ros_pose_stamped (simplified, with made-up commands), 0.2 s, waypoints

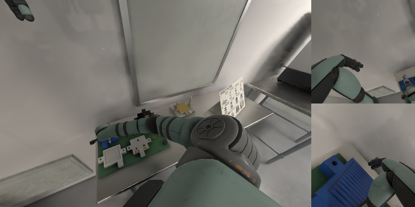R 566 -123 42, 5 -3 -100, 93 -37 6, 81, tips 13 -28 92, 18 107 92, 3 107 93. L 424 -76 688, 0 0 -100, -100 0 0, 81, tips 13 10 103, 18 -89 104, 3 -90 105. Base. Head -46 41. Camera 53 -61 692, 52 -54 -66, -72 -70 0
right_pose: {position: {x: 0.5661, y: -0.1225, z: 0.0425}, orientation: {x: 0.828, y: 0.560, z: 0.013, w: 0.025}}
right_gripper: {position: 0.0806}
right_thumb: {thumb_x: 0.0128, thumb_y: -0.0282, thumb_z: 0.0920}
right_index: {index_x: 0.0176, index_y: 0.1066, index_z: 0.0924}
right_middle: {middle_x: 0.0035, middle_y: 0.1071, middle_z: 0.0935}
left_pose: {position: {x: 0.4235, y: -0.0755, z: 0.6882}, orientation: {x: 0.707, y: -0.707, z: -0.001, w: 0.001}}
left_gripper: {position: 0.0806}
left_thumb: {thumb_x: 0.0127, thumb_y: 0.0103, thumb_z: 0.1033}
left_index: {index_x: 0.0178, index_y: -0.0890, index_z: 0.1043}
left_middle: {middle_x: 0.0034, middle_y: -0.0895, middle_z: 0.1053}
base: {forward: 0.0000, left: 0.0000, turn_left: 0.000}
head: {pan: -0.798, tilt: 0.721}

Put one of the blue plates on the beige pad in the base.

right_pose: {position: {x: 0.5628, y: -0.1215, z: 0.0374}, orientation: {x: 0.828, y: 0.560, z: 0.013, w: 0.020}}
right_thumb: {thumb_x: 0.0130, thumb_y: -0.0284, thumb_z: 0.0922}
right_index: {index_x: 0.0176, index_y: 0.1066, index_z: 0.0923}
right_middle: {middle_x: 0.0036, middle_y: 0.1072, middle_z: 0.0934}
left_pose: {position: {x: 0.4233, y: -0.0753, z: 0.6884}, orientation: {x: 0.707, y: -0.707, z: -0.001, w: 0.001}}
base: {forward: 0.0001, left: -0.0001, turn_left: 0.000}
